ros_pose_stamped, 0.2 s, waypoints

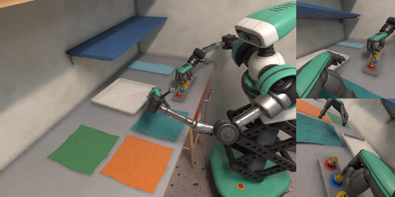R 465 -189 73, 14 18 -97, 88 44 21, 0, tips 21 44 80, 17 49 125, 6 44 74, -10 40 66, -22 39 59. L 581 34 116, -40 -54 -74, -45 82 -35, 96, tips 15 12 123, 21 -106 124, 4 -106 125, -12 -107 122, -28 -104 102. Base. Camera 582 979 760, 7 -82 -56, -100 -5 -5
right_pose: {position: {x: 0.4652, y: -0.1892, z: 0.0733}, orientation: {x: 0.518, y: 0.847, z: 0.116, w: 0.013}}
right_gripper: {position: 0.0000}
right_thumb: {thumb_x: 0.0211, thumb_y: 0.0442, thumb_z: 0.0801}
right_index: {index_x: 0.0171, index_y: 0.0495, index_z: 0.1250}
right_middle: {middle_x: 0.0057, middle_y: 0.0439, middle_z: 0.0739}
right_ring: {ring_x: -0.0100, ring_y: 0.0401, ring_z: 0.0663}
right_little: {little_x: -0.0221, little_y: 0.0387, little_z: 0.0595}
left_pose: {position: {x: 0.5810, y: 0.0338, z: 0.1156}, orientation: {x: 0.176, y: -0.916, z: 0.242, w: 0.267}}
left_gripper: {position: 0.0960}
left_thumb: {thumb_x: 0.0151, thumb_y: 0.0121, thumb_z: 0.1231}
left_index: {index_x: 0.0211, index_y: -0.1057, index_z: 0.1242}
left_middle: {middle_x: 0.0040, middle_y: -0.1062, middle_z: 0.1253}
left_ring: {ring_x: -0.0125, ring_y: -0.1069, ring_z: 0.1215}
left_little: {little_x: -0.0281, little_y: -0.1044, little_z: 0.1022}
base: {forward: 0.0000, left: 0.0000, turn_left: 0.000}

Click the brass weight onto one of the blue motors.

right_pose: {position: {x: 0.4654, y: -0.1893, z: 0.0780}, orientation: {x: 0.519, y: 0.847, z: 0.116, w: 0.013}}
right_thumb: {thumb_x: 0.0211, thumb_y: 0.0444, thumb_z: 0.0799}
right_index: {index_x: 0.0166, index_y: 0.0502, index_z: 0.1256}
right_middle: {middle_x: 0.0057, middle_y: 0.0439, middle_z: 0.0738}
right_ring: {ring_x: -0.0100, ring_y: 0.0403, ring_z: 0.0666}
right_little: {little_x: -0.0220, little_y: 0.0388, little_z: 0.0594}
left_pose: {position: {x: 0.5809, y: 0.0338, z: 0.1149}, orientation: {x: 0.177, y: -0.916, z: 0.242, w: 0.267}}
base: {forward: 0.0000, left: -0.0001, turn_left: 0.000}
